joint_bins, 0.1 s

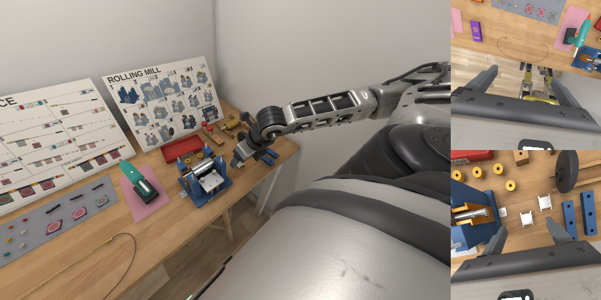R joints 93 91 -116 138 -126 62 57, 330 -323 59, 35 0 -94, -1 -100 0, 80. L joints 136 51 -102 111 -54 102 -119, 342 207 352, 0 0 -100, 0 -100 0, 110. Torso joints 390. Base. Head -40 46. Camera 102 -52 464, 53 -45 -72, -64 -77 0

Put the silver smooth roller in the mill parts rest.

136 125 140 129 149 143 125 185 128 128 128 128 128 128 128 255 128 128 128 128 128 128
